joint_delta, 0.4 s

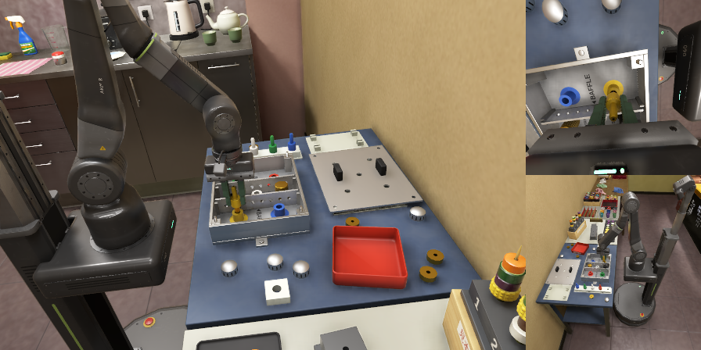R joints -10 22 119 0 39 -76, 366 -12 66, 0 0 -100, -100 7 0, 24. Torso joints 501. Base. Camera 438 -750 608, 0 84 -54, 99 -7 -10

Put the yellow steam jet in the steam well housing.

R502536511500452498476
